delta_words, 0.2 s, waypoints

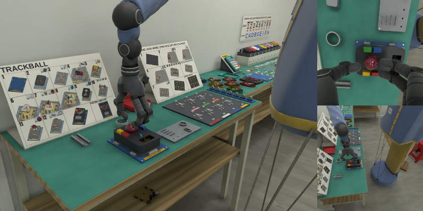R -88 407 835, 0 100 1, 71 0 -70, 44, tips 0 -34 159, 15 33 160, -15 32 160. Camera 483, 1 38 92, 100 -3 0

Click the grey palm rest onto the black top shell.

R right 8 up 6 away 32 tipaway 1 cw 1 tipleft 1 close 6t500502500i500497500m500497500
